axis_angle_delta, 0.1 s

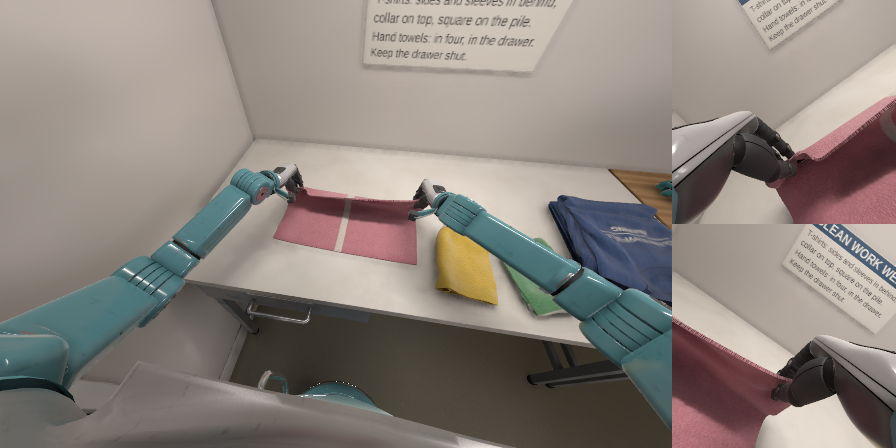R 658 -144 914, 38 16 -91, 92 -1 39, 0, tips 13 38 125, 22 49 125, 3 49 126. L 665 233 910, 37 -18 -91, -93 1 -37, 1, tips 13 -38 125, 22 -54 126, 0 -55 126. Base. Head 10 50. Camera 132 13 1395, 63 11 -77, 18 -98 0

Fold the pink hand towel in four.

right position: -2.6 -0.2 -0.2; rotation: -0.02 -1.00 0.01 2.6; gripper: 0.0; thumb: 0.8 4.0 -2.1; index: -0.4 -2.5 -1.4; middle: 0.2 -1.5 -0.9
left position: -2.1 0.1 0.2; rotation: 0.02 -0.99 -0.11 2.8; gripper: 0.0; thumb: 0.7 -4.1 -2.1; index: -0.4 2.7 -1.4; middle: 0.4 1.5 -0.8
